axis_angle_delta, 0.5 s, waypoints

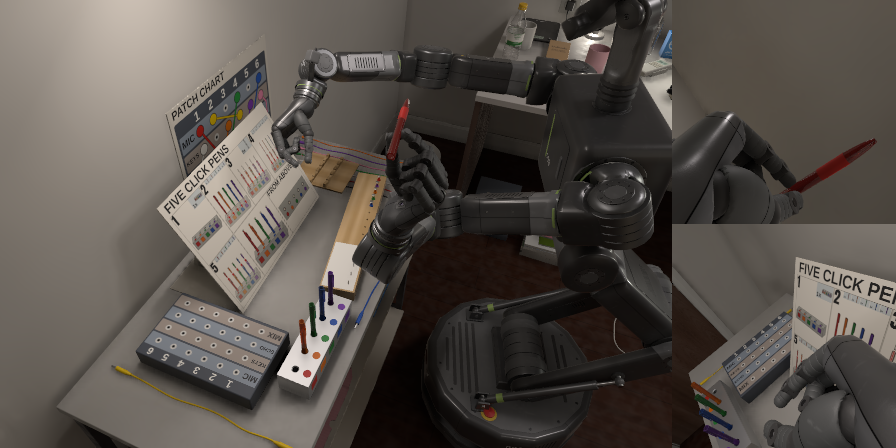R 629 92 1058, -44 72 -53, 89 42 -17, 4, tips 15 33 124, 16 61 125, 6 43 75, -10 40 66, -21 39 60. L 432 373 1320, 43 0 90, 90 -13 -43, 0, tips 15 -37 125, 16 -56 126, 6 -44 67, -10 -42 59, -22 -41 53. Base. Camera 441 916 1695, 10 -71 -70, -99 -14 0

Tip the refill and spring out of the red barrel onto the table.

right position: 0.0 0.0 0.0; rotation: 0.25 -0.87 0.43 0.1; gripper: 0.4; thumb: 0.0 0.0 0.0; index: 0.0 0.0 0.0; middle: 0.0 0.0 0.0; ring: 0.0 0.0 0.0; little: 0.0 0.1 -0.1
left position: 8.4 -1.1 -1.4; rotation: 0.11 0.99 -0.05 22.9; thumb: 0.1 -0.8 -0.2; index: 0.1 0.7 -0.2; middle: 0.0 0.0 0.0; ring: 0.0 0.0 0.0; little: 0.0 0.0 0.0
